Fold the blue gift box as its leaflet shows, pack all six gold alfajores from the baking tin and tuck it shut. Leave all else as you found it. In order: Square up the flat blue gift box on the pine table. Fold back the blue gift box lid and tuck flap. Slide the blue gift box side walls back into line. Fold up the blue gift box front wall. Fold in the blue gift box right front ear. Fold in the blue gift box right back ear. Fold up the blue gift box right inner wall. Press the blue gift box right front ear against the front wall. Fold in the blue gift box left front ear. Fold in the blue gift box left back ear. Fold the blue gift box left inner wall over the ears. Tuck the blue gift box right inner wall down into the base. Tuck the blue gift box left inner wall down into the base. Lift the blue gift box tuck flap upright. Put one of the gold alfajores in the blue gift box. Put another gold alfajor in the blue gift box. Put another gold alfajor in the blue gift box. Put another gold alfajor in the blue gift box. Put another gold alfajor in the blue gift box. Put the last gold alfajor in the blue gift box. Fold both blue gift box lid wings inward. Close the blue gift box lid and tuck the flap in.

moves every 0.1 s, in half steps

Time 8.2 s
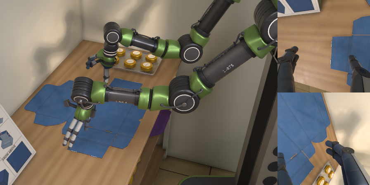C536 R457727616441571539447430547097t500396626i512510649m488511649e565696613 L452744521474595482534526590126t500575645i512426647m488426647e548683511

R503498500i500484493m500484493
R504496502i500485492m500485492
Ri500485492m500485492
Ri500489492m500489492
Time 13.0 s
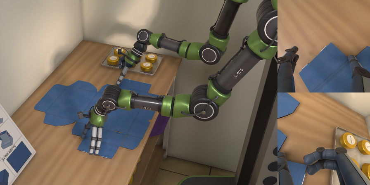C536 R485760670440573533504461592063t500398629i512478597m488478598e595705625 L463762530471588462460525588126t500576645i512426647m488426647e570697516

R583500498t500499500 L586502496
R583500498t500498498 L585500497
R582500497t500496496 L586500496
R582498497t500495495 L586502496t500499501
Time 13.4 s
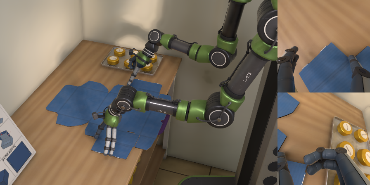C536 R499760669440573533504461592064t500398628i512478597m488478598e605706619 L477762530471588462460525588126t500576645i512426647m488426647e584702514

R579498496t500495495 L584502495
R575498497t500498498 L578500497
R560500498t500501501 L563502498t500498500
R544500500t500502502 L546502498
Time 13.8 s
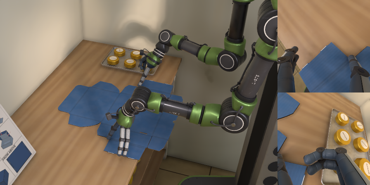C536 R512760669440573533504461592067t500394624i512478597m488478598e613706613 L489761529471588462460525588126t500575646i512426647m488426647e596705511

R532500499t500503503 L533502498
R527500500t500503503 L529502499
Rt500502502
R512498499 L513500498
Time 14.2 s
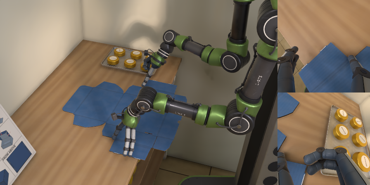C536 R517760669440573533504461592064t500397628i512478597m488478598e616705610 L494762529471588462460525588126t500575645i512426647m488426647e600706510

Rt500501501
hold
Rt500499500
Rt500498498
Rt500497497
Rt500496496 Lt500500501
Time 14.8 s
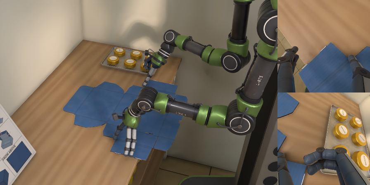C536 R517760669440573533504461592065t500396627i512478597m488478598e616705610 L494761529471588462460525588126t500575645i512426647m488426647e600706510

R500500500t500496496
Rt500498498
Rt500501501
Rt500503503
R503498500
